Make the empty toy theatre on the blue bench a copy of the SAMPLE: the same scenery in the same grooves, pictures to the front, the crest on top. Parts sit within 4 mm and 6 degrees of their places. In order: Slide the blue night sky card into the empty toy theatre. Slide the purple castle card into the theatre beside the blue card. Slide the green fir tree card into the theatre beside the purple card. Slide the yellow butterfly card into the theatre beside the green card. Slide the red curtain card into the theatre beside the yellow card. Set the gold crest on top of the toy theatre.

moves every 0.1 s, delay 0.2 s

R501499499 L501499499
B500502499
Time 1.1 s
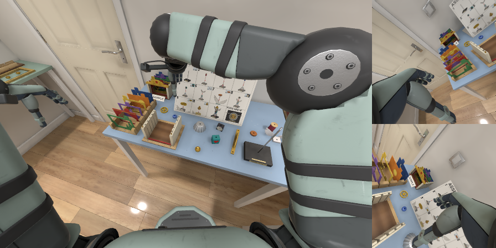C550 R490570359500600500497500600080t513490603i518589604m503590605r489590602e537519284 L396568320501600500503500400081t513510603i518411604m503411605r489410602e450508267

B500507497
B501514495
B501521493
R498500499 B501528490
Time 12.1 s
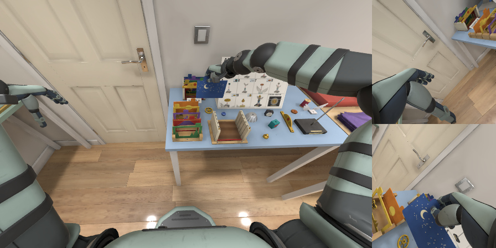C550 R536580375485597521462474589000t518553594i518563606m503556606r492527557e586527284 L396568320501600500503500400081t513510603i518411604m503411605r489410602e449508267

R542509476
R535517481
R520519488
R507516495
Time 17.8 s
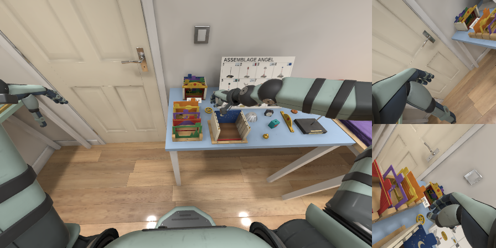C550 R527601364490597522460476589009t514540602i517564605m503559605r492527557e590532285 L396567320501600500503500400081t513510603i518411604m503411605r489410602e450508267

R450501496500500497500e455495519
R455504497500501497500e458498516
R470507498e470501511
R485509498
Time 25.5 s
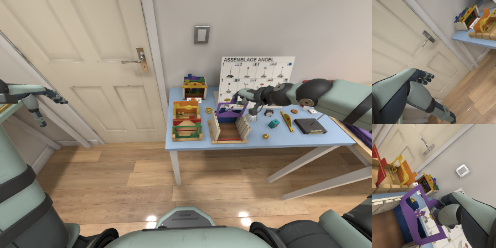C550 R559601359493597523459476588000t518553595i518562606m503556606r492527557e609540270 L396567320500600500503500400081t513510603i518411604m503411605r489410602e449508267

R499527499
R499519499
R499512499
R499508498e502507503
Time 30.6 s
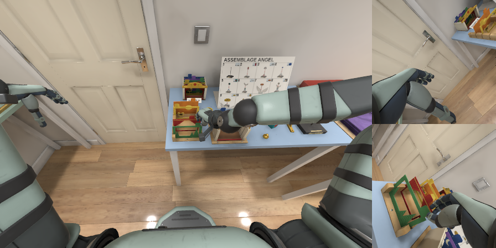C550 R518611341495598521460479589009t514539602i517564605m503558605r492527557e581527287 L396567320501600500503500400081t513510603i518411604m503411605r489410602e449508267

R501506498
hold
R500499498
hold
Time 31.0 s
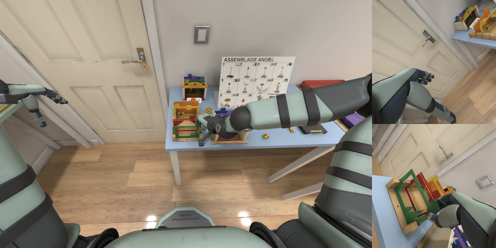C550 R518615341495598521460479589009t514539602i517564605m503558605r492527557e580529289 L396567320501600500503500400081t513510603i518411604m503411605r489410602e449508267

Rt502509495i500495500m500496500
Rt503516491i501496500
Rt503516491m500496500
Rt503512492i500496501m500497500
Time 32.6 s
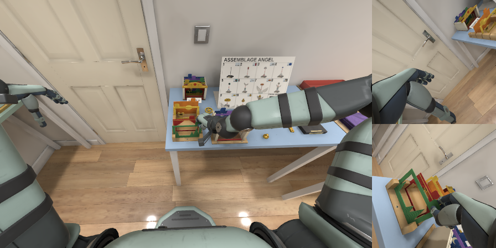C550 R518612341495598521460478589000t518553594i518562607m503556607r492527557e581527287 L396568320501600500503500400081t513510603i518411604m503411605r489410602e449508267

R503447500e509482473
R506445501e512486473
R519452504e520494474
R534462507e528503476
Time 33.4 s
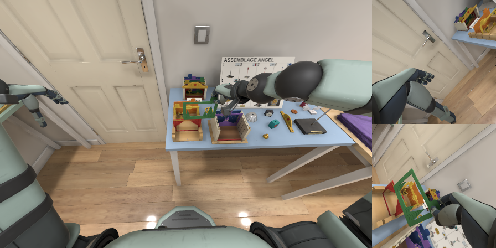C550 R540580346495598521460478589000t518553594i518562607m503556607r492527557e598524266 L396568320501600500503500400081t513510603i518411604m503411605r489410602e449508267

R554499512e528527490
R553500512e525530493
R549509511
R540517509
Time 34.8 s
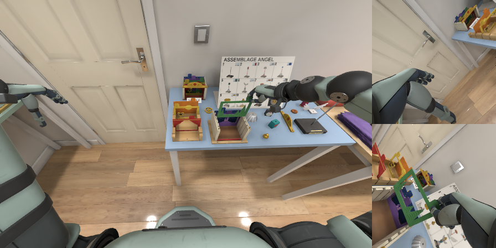C550 R572589354495598521460478589000t518553594i518562607m503556607r492527557e615543260 L396567320500600500503500400081t513510603i518411604m503411605r489410602e449508267

hold
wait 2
R500502498501500501500
R501506498
R501508498
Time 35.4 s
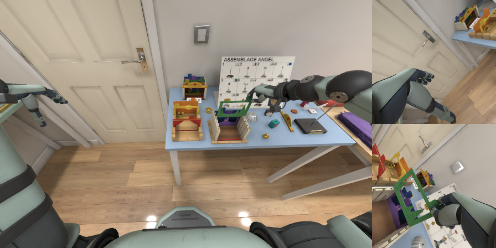C550 R572588354495598521460478589000t518553594i518562607m503556607r492527557e616543260 L396567320500600500503500400081t513510603i518411604m503411605r489410602e449508267

R500508499
R499509499
R499511499
R499518499
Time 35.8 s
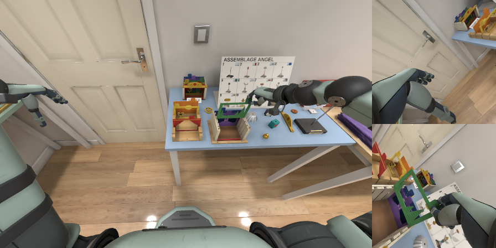C550 R572592354494597522460477589000t518553594i518562607m503556607r492527557e616545260 L396567320500600500503500400081t513510603i518411604m503411605r489410602e449508267

R499526499
R500532499
R500533499
R499528499
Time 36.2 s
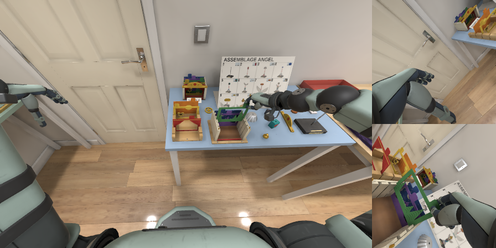C550 R572601354494597522460478589000t518553594i518562607m503556607r492527557e618549261 L396567320500600500503500400081t513510603i518411604m503411605r489410602e449508267

R499521498
R499514498
R499509499
hold
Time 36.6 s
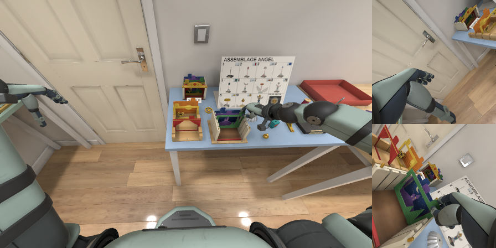C550 R572613354494597522461478589000t518553594i518562607m503556607r492527557e618553263 L396567320500600500503500400081t513510603i518411604m503411605r489410602e449508267

hold
Rt501511490m500496499
hold
Rt497491506i500503499m500503500
Rt496485508m500505500
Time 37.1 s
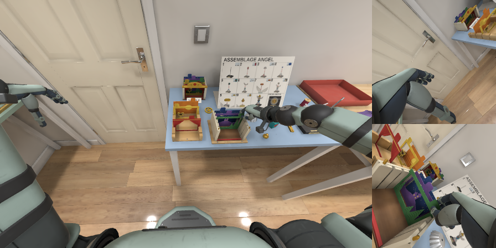C550 R572614354494597522461477589000t518553594i518562607m502556606r492527557e618553263 L396567320500600500503500400081t513510603i518411604m503411605r489410602e449508267

Rt495484508
Rt496487505m501505500
Rt500499500m501503501
Rt502507497m500500501
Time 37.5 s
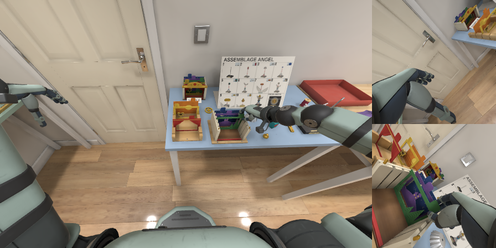C550 R572614354494597522460477589011t514539601i518565606m503561606r492527557e618553263 L396567320500600500503500400081t513510603i518411604m503411605r489410602e449508267

Rt504512495m500498500
Rt502507497m500497499
Rt500501500m500495498
Rt499497502m500494498
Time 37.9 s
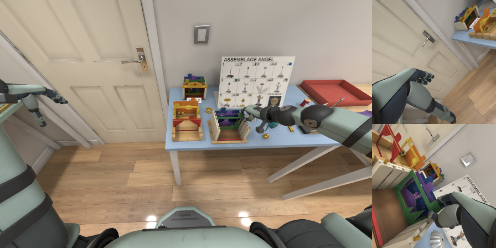C550 R572615354494597522460478589002t516547598i518565606m503560607r492527557e618553263 L396567320500600500503500400081t513510603i518411604m503411605r489410602e449508267

Rm499494498
Rt499498501
Rt499498501m499497500
Rm500501501
Rm501504502
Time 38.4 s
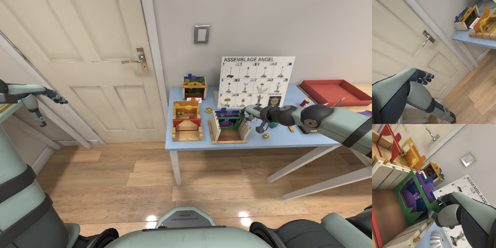C550 R572614354494597522460478589003t515545600i518565606m502555605r492527557e618553263 L396567320500600500503500400081t513510603i518411604m503411605r489410602e449508267

R500497498m502507502
R500490499t500499500m502507502
R497479500t500498501m501504500
R493466501t500498501m500499499
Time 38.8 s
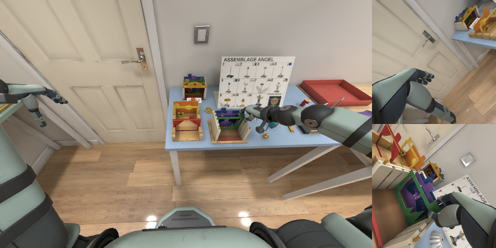C550 R572614354494597522460478589006t515543600i518565606m503559607r492527557e618553263 L396567320500600500503500400081t513510603i518411604m503411605r489410602e449508267

R482466503t499497501
R464479507t499498501m499497499e481477521
R450492511e474477532
R446499513m500499499
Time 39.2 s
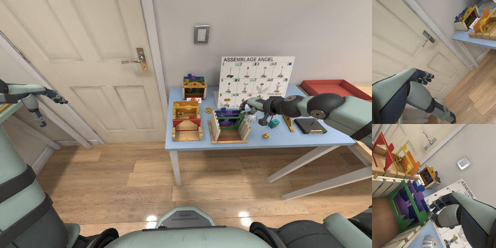C550 R564601356494597522460477589009t514541601i518565606m504560606r492527557e614545266 L396567320500600500503500400081t513510603i518411604m503411605r489410602e449508267

R447500512
R447500511
R447499511
R447499511500499500500
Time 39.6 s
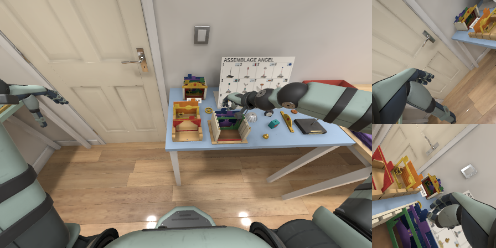C550 R545602361494597522460478589009t514540602i518565606m503559605r492527557e599536280 L396568320500600500503500400081t513510603i518411604m503411605r489410602e449508267

R448499512
R448500512e455498525
R448500512e454502523
R448500512e452503521
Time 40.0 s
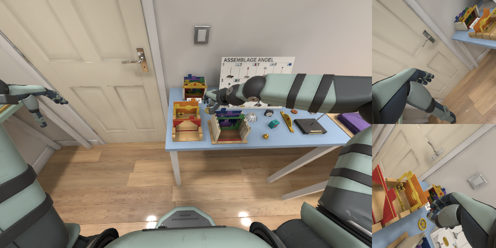C550 R519601367495598521460478589009t514540602i518565606m504559605r492527557e580532292 L396568320500600500503500400081t513510603i518411604m503411605r489410602e449508267

R450500511e452505517
R454502510500500499500e455508514
R464506508
R479508504
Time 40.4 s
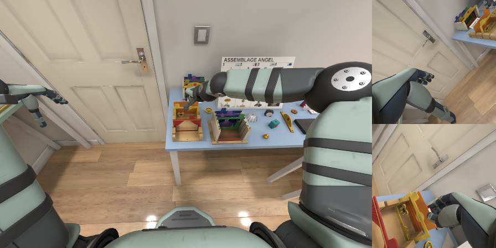C550 R498602373495598521460479589009t514540602i518565606m504559605r492527557e561534299 L396567320501600500503500400081t513510603i518411604m503411605r489410602e450508267

R492508501
hold
hold
hold
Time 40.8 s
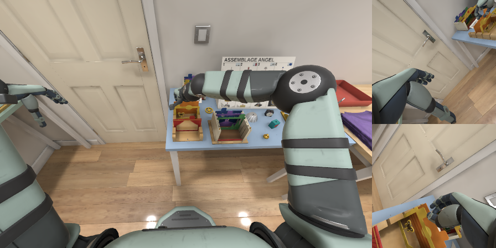C550 R492605374496598521460479589009t514540602i518565606m504559605r492527557e555536301 L396568320501600500503500400081t513510603i518411604m503411605r489410602e450508267

hold
hold
hold
R503500499
hold
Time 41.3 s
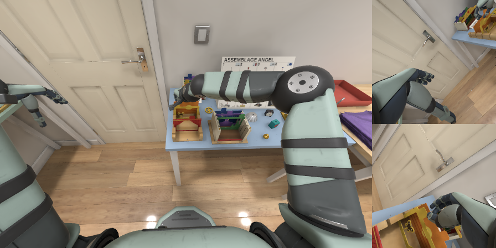C550 R492605374496598521460479589009t514540602i518565606m504559605r492527557e555536301 L396568320501600500503500400081t513510603i518411604m503411605r489410602e450508267

hold
R501499499
hold
R501500499
R501504499
R502509500501501501500
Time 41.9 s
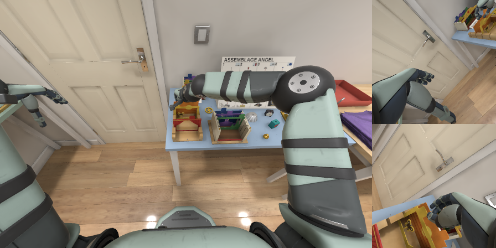C550 R492605374496598521460479589009t514540602i518565606m504559605r492527557e555536301 L396568320501600500503500400081t513510603i518411604m503411605r489410602e450508267

R502515500
R502520499
R501518498
R501512498
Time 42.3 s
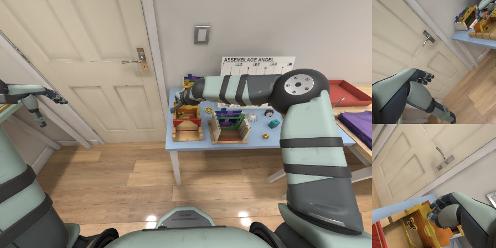C550 R493611374495597522461478589009t514540602i518565606m504559605r492527557e555539303 L396567320501600500503500400081t513510603i518411604m503411605r489410602e450508267

R500505498500500500500
hold
hold
R501499499
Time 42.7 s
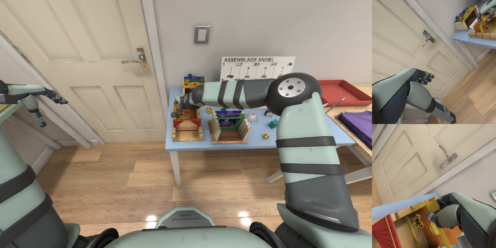C550 R493615374495597522461478589009t514540602i518565606m504559605r492527557e555541304 L396568320501600500503500400081t513510603i518411604m503411605r489410602e450508267

Rt502509496i500494500m500496501
Rt504516491i500496500
Ri500496500
Rt503512491i500496500m500496499
Rt503513489m500494498
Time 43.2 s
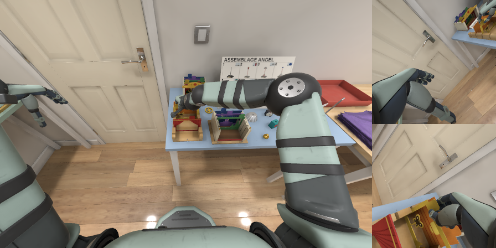C550 R493615374495597522461478589000t517550597i518562606m504556606r492527557e555541304 L396567320501600500503500400081t513510603i518411604m503411605r489410602e450508267

Rt502513488
Rt501513488
hold
Rt500512489
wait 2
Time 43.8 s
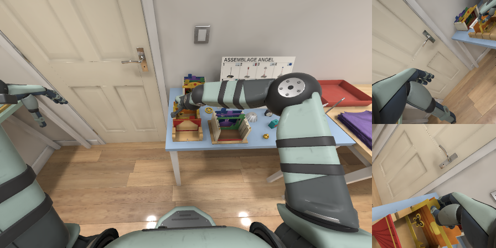C550 R493615374495597522461478589000t518553594i518563606m503556606r492527557e555541304 L396568320501600500503500400081t513510603i518411604m503411605r489410602e450508267

R501493499
R501485499
R501471499
R501459499
R502450498
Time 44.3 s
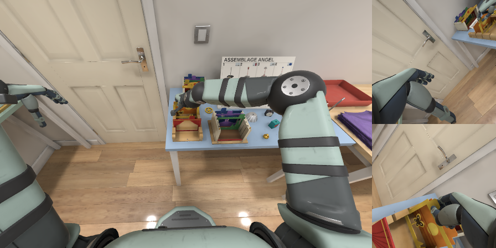C550 R493606374495597522461478589000t518553594i518563606m503556606r492527557e555538302 L396568320501600500503500400081t513510603i518411604m503411605r489410602e450508267

R504448497e504480486
R514451493e513481485
R525458487
R538472481
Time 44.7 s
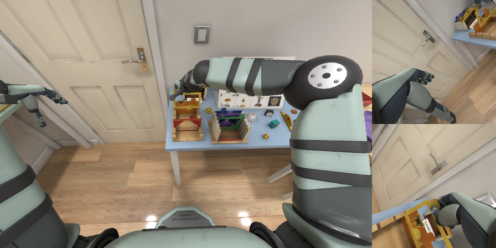C550 R495587373495597522461478589000t518554594i518563606m503556606r492527557e558528295 L396568320501600500503500400081t513510603i518411604m503411605r489410602e450508267

R546486477
R550495476
R550499476
R549500475
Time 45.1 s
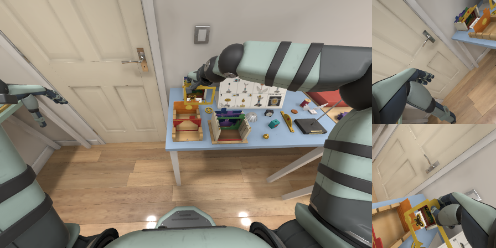C550 R515580363495597522461477589000t518554594i518563606m503556606r492527557e575523286 L396567320501600500503500400081t513510603i518411604m503411605r489410602e449508267

R548499475e546510475
R548499475
R548501476
R543509479
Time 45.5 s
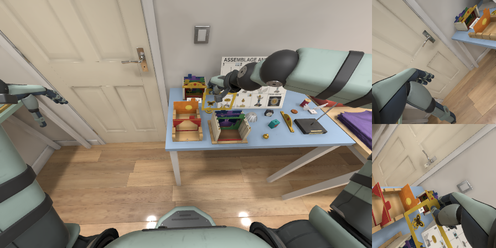C550 R536580352494597522461477589000t518554594i518563606m503556606r492527557e596527274 L396567320501600500503500400081t513510603i518411604m503411605r489410602e449508267

R533517483
R519520490
R507516496
R501509498
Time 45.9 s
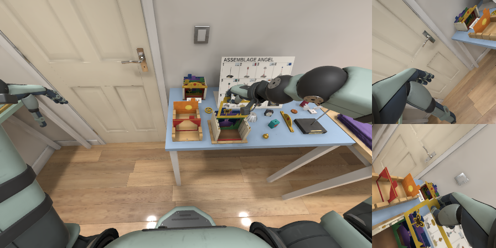C550 R547587347494597522460478589000t518554594i518563606m503556606r492527557e608535266 L396567320500600500503500400081t513510603i518411604m503411605r489410602e449508267

hold
hold
hold
hold
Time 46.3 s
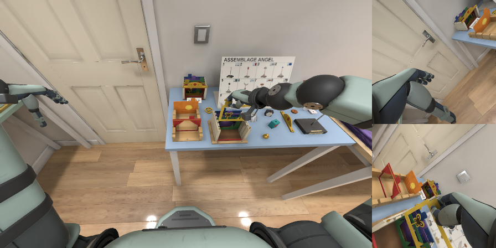C550 R548589347495597522461478589000t518554594i518563606m503556606r492527557e609536266 L396567320501600500503500400081t513510603i518411604m503411605r489410602e449508267

hold
R498499500
hold
hold
hold
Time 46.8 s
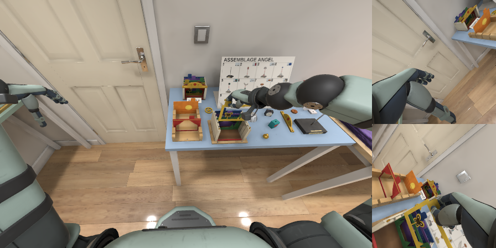C550 R547588347495597522460478589000t518554594i518563606m503556606r492527557e608536266 L396567320500600500503500400081t513510603i518411604m503411605r489410602e449508267

R502500499500498501500
R503502499501498502500
R503505500501498501500
R502507499
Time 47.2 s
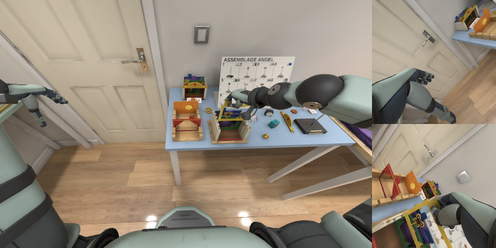C550 R548589347493597522459477588000t518554594i518563606m503556606r492527557e610537266 L396567320501600500503500400081t513510603i518411604m503411605r489410602e449508267

R501508499
R500508499
R499509499
R499512499
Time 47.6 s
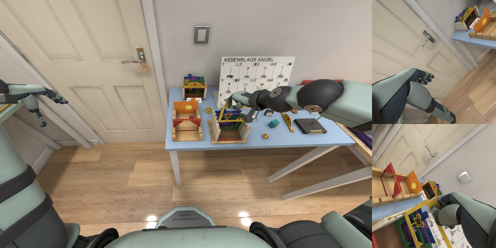C550 R549592347493597522458477588000t518554594i518563606m503556606r492527557e611539266 L396567320501600500503500400081t513510603i518411604m503411605r489410602e449508267

R500520499500500501500
R500527499
R500531499
R499532499
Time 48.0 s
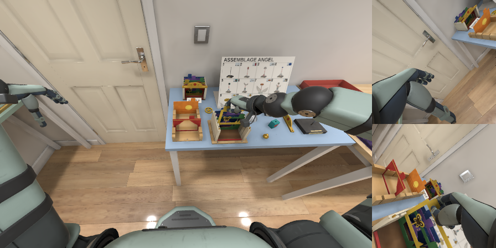C550 R549601347492597522459477588000t518554594i518563606m503556606r492527557e612542268 L396567320501600500503500400081t513510603i518411604m503411605r489410602e449508267

R500527498
R500519498e502512506
R500513499
R499508499
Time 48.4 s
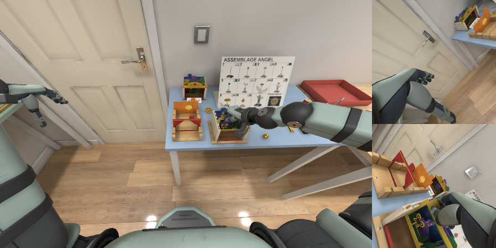C550 R549612347492597522459477588000t518554594i518563606m503556606r492527557e613547271 L396567320501600500503500400081t513510603i518411604m503411605r489410602e449508267

hold
hold
hold
Rt496486508i499503499m500502500
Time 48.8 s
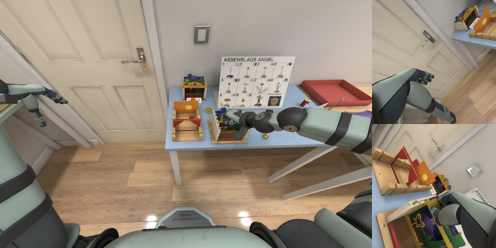C550 R548615347492597522459476588000t518554594i518563606m503556606r492527557e613549272 L396567320501600500503500400081t513510603i518411604m503411605r489410602e449508267

Rt496484508m500503500
Rt496484508i499503499m500504500
R500500499t498490504i500500499m500502500
Rt500498502i500498500m500500499
Rt500501500i501498500
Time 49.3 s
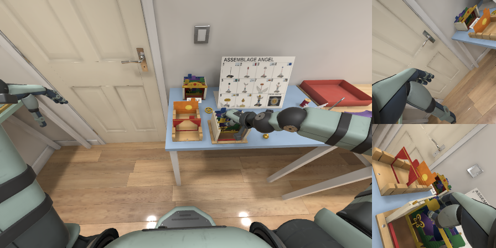C550 R548615347492597522459476588010t514539601i517566605m503559606r492527557e613549272 L396567320500600500503500400081t513510603i518411604m503411605r489410602e449508267

hold
Rt500502500
Rt500501500
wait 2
R500492499
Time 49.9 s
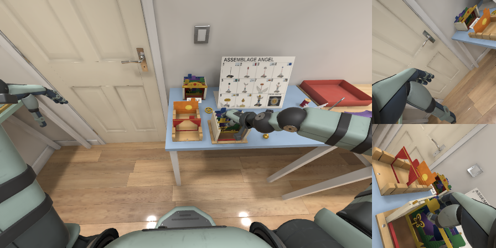C550 R548615347492597522459476588009t514540602i518564605m503559605r492527557e613549272 L396567320500600500503500400081t513510603i518411604m503411605r489410602e449508267

R499484499
R495472499
R488464501
R471472504500501499500
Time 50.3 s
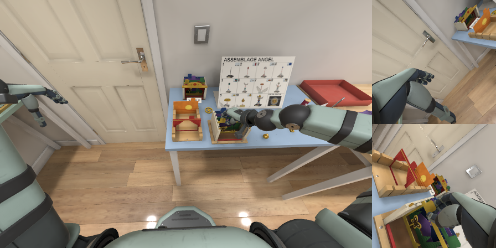C550 R548609347492597522459476588009t514540602i518564605m503559605r492527557e612546270 L396567320500600500503500400081t513510603i518411604m503411605r489410602e449508267

R454486506
R445497507500501498500
R445500507e451481534
R449502506500500499500e452488530
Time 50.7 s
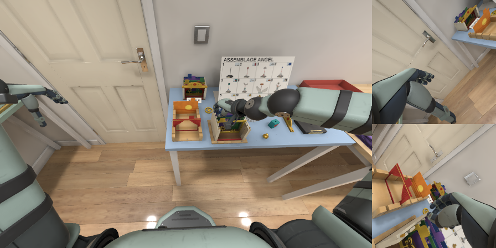C550 R531601350494597522459477589008t514540602i518564605m503559605r492527557e597533280 L396567320500600500503500400081t513510603i518411604m503411605r489410602e449508267

R455504504e456493525
R470507502500501500500e468499517
R485509501
R495506500500500500500
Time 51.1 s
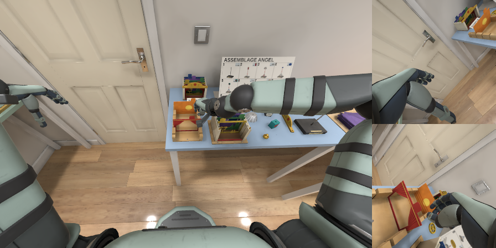C550 R513603352495597522460478589008t514540602i518564605m503559605r492527557e580530290 L396568320501600500503500400081t513510603i518411604m503411605r489410602e450508267

hold
hold
hold
hold
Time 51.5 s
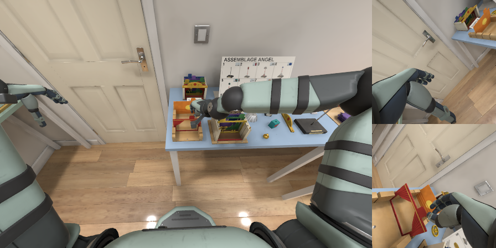C550 R511604353495598522460478589008t514540602i518564605m503559605r492527557e578530291 L396567320501600500503500400081t513510603i518411604m503411605r489410602e449508267

hold
R501500499
R502500499
hold
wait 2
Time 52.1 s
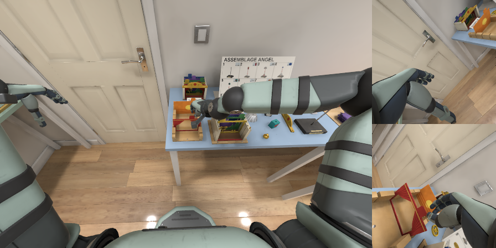C550 R512605353495598522460478589008t514540602i518564605m503559605r492527557e578530291 L396567320501600500503500400081t513510603i518411604m503411605r489410602e449508267

R500504499
R500509499
R500517498
R500521498
R500518498
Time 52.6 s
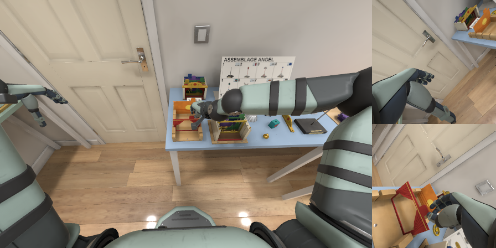C550 R512609353495597522460478589008t514540602i518564605m503559605r492527557e578532293 L396567320501600500503500400081t513510603i518411604m503411605r489410602e449508267

R500512498
R500506497500500501500
hold
hold
